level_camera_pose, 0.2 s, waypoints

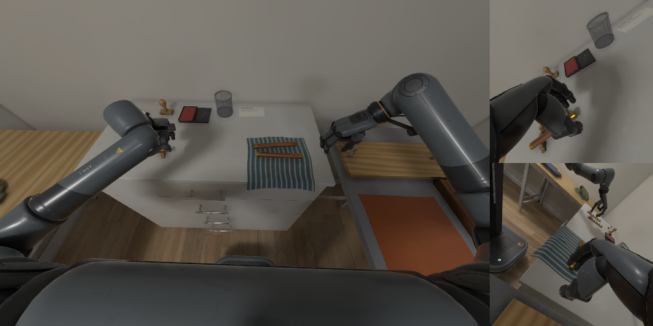R 309 426 360, -1 100 0, -100 -1 2, 43, tips 17 17 124, 26 77 125, 6 76 124, -13 40 67. L -280 452 410, 0 100 -1, 17 -1 -98, 40, tips 17 -18 123, 26 -75 125, 6 -75 124, -13 -40 67. Base. Head 2 55. Camera 1394, 0 82 57, 100 0 0
R577607340499600500400499502043t500500500i500500500m500500500r500500500 L430613353500600499517499402040t500500500i500500500m500500500r500500500 B500500500 E500500

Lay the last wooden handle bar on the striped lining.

R577607340500600500400500502043m500501500r500499499 L417614353500600499519499402040t499500501m500500501
